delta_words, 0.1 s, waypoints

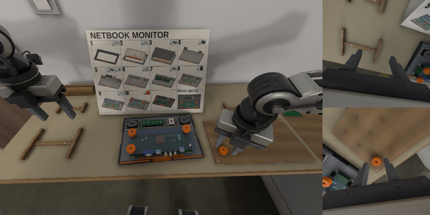R 196 361 176, 0 100 0, 88 1 -47, 39. L -305 291 240, 0 100 0, 100 0 8, 70. Base. Head 4 47. Camera 1255, 0 73 68, 100 0 0

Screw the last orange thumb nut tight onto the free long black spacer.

R down 16 tipaway 0 L right 0 tipaway 0 B500500500 E499500
